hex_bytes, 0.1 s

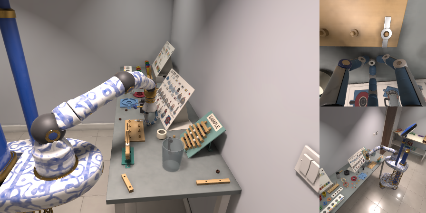R -27 685 1130, 1 100 0, 36 0 93, 20, tips 0 -18 147, 16 9 147, -15 9 147. Base. Camera 701, 2 45 89, 100 -5 0

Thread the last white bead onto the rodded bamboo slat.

800800800800800800FF58008198017F27F78018127F67FF800800800
